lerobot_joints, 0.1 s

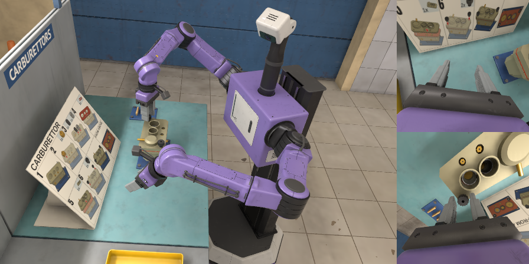R joints 132 33 64 95 91 106 -115, 491 -128 144, 0 0 -100, 71 70 0, 33. L joints 110 56 78 98 89 63 -24, 607 172 113, 44 -47 -77, -73 -68 0, 60. Torso joints 654. Base. Camera 737 890 929, -33 -70 -64, -93 36 8
{"right_j1.pos": 131.8, "right_j2.pos": 32.9, "right_j3.pos": 64.1, "right_j4.pos": 94.9, "right_j5.pos": 90.6, "right_j6.pos": 105.8, "right_j7.pos": -115.0, "right_grip.pos": 36, "left_j1.pos": 110.0, "left_j2.pos": 55.8, "left_j3.pos": 78.5, "left_j4.pos": 98.4, "left_j5.pos": 88.7, "left_j6.pos": 63.1, "left_j7.pos": -23.7, "left_grip.pos": 64, "t1.pos": 653.9, "forward.pos": 0.0, "left.pos": 0.0, "turn_left.pos": 0.0}

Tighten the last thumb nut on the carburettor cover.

{"right_j1.pos": 131.8, "right_j2.pos": 32.9, "right_j3.pos": 64.2, "right_j4.pos": 95.0, "right_j5.pos": 90.5, "right_j6.pos": 105.8, "right_j7.pos": -126.0, "right_grip.pos": 14, "left_j1.pos": 110.0, "left_j2.pos": 55.8, "left_j3.pos": 78.5, "left_j4.pos": 98.4, "left_j5.pos": 88.7, "left_j6.pos": 63.1, "left_j7.pos": -23.6, "left_grip.pos": 64, "t1.pos": 653.9, "forward.pos": 0.0, "left.pos": 0.0, "turn_left.pos": 0.0}
